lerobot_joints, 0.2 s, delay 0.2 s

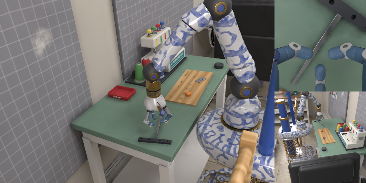R joints -20 15 12 124 -10 42 22, 373 171 786, 2 -6 -100, 95 30 0, 28, tips 0 -22 133, 19 11 132, -19 11 133. Torso joints 381. Base. Camera -83 960 1470, 49 -72 -50, -85 -51 -10
{"j1.pos": -20.4, "j2.pos": 15.0, "j3.pos": 11.9, "j4.pos": 124.5, "j5.pos": -10.0, "j6.pos": 42.1, "j7.pos": 22.2, "grip.pos": 20, "thumb_x.pos": 0.0, "thumb_y.pos": -21.9, "thumb_z.pos": 132.7, "index_x.pos": 19.2, "index_y.pos": 11.2, "index_z.pos": 132.1, "middle_x.pos": -18.6, "middle_y.pos": 11.0, "middle_z.pos": 132.7, "t1.pos": 381.0, "forward.pos": 0.0, "left.pos": 0.0, "turn_left.pos": 0.0}

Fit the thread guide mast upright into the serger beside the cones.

{"j1.pos": -21.0, "j2.pos": 17.0, "j3.pos": 11.6, "j4.pos": 124.9, "j5.pos": -11.0, "j6.pos": 39.9, "j7.pos": 23.4, "grip.pos": 19, "thumb_x.pos": 0.0, "thumb_y.pos": -21.7, "thumb_z.pos": 132.6, "index_x.pos": 19.3, "index_y.pos": 10.9, "index_z.pos": 131.9, "middle_x.pos": -18.5, "middle_y.pos": 11.0, "middle_z.pos": 132.8, "t1.pos": 381.0, "forward.pos": 0.0, "left.pos": 0.0, "turn_left.pos": 0.0}
